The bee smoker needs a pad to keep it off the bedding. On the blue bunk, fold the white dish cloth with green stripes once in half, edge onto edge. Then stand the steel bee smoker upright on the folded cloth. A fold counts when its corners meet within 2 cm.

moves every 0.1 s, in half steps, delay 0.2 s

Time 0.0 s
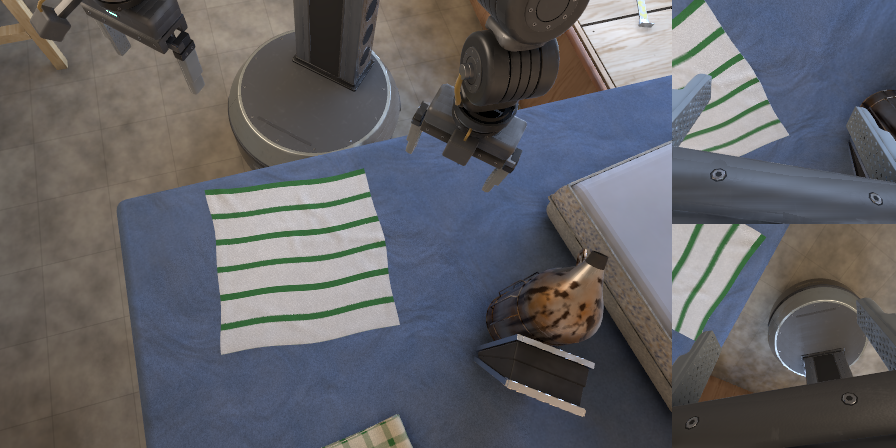C570 R447633353500600500413500550110e426547416 L547652327500600500587500450110e589551362

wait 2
L504498499
L511498499498502499500
L520498498498502501500
L528498498496502501500
L537496496495504503500e531504522
L542498498493506502500e536504526
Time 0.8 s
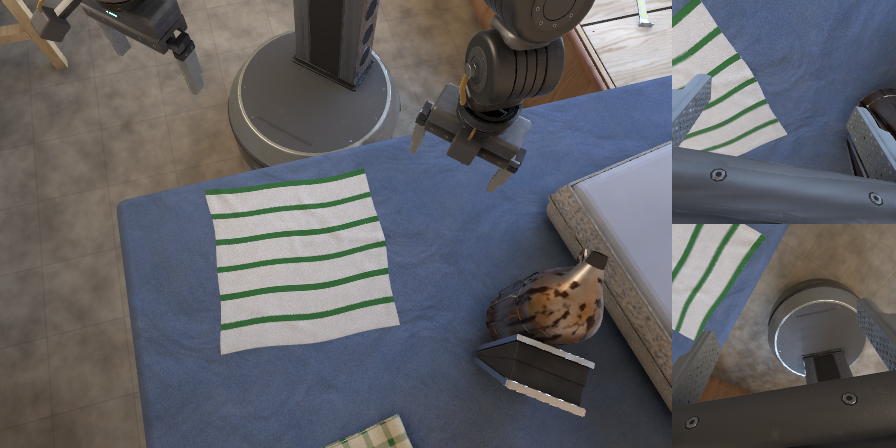C570 R447634353500600500413500550110e426548415 L550651327500600499586500450110e593552364

L547500497493506502500e543508530
L550504501493508502500e547516531
L553508504493510504500e552522535
L554512508493512504500
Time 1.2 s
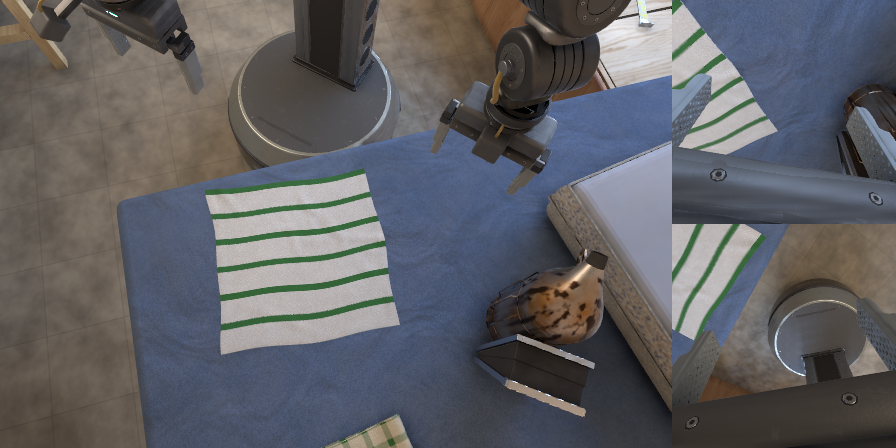C570 R447633353500600500413500550110e426548415 L558651327498600495584499447110e601554370

L551518511494514505500
L546526514494516505500
L542534515494520505500
L532540518494524505500e551558530
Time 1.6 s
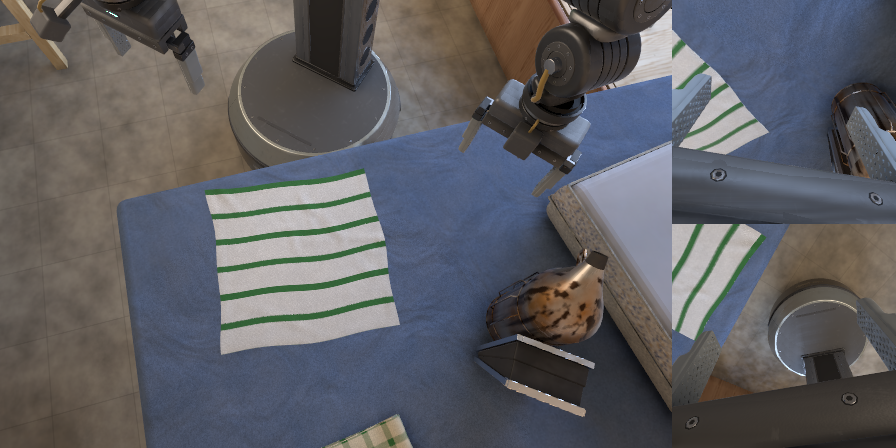C570 R447633353500600500413500550110e426547415 L570655328493599490578500438110e612560377

L521546519494526506500e547568525
L508554521494530506500e544578520
L496558522494534506500e536578513
L481558521494538506500e526582504
